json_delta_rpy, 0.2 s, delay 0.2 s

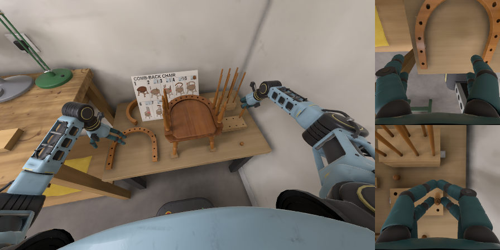R 638 -451 147, 43 2 -90, 3 -100 0, 0, tips 19 -7 131, 19 6 131, -19 13 131, -19 -13 131. L 474 332 160, 0 0 -100, 0 -100 0, 112, tips 19 66 131, 19 -66 131, -19 -66 131, -19 66 131. Base. Head -8 54. Camera 126 -11 717, 58 -8 -81, -14 -99 0

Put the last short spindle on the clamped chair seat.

{"right": {"position": {"x": 0.2, "y": 0.4, "z": 13.4}}}
